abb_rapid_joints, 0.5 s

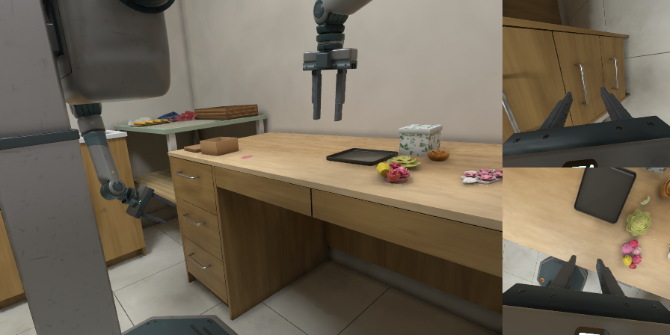R joints 97 44 -104 118 91 -75 64, 527 -180 893, 1 8 -100, 17 -98 -8, 50. L joints 17 66 -104 91 -67 -53 60, 332 505 502, 78 -3 -63, -63 2 -78, 70. Torso joints 666. Base. Camera -164 -670 962, 62 75 -23, 75 -65 -9
T_ROB_R: MoveAbsJ [97.0,43.7,-104.2,118.4,91.0,-74.5,64.2], vmax, fine, tool0;
T_ROB_R: g_MoveTo 50.3;
T_ROB_L: MoveAbsJ [16.6,66.4,-104.0,91.1,-66.8,-53.1,59.6], vmax, fine, tool0;
T_ROB_L: g_MoveTo 69.7;
Set_torso [666.1];
Set_base [0.0,0.0,0.0];

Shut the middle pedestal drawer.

T_ROB_R: MoveAbsJ [97.0,43.6,-104.2,118.3,91.0,-74.5,64.2], vmax, fine, tool0;
T_ROB_L: MoveAbsJ [13.7,74.3,-105.2,105.6,-62.6,-54.2,50.8], vmax, fine, tool0;
T_ROB_L: g_MoveTo 79.7;
Set_base [0.1,0.0,0.0];
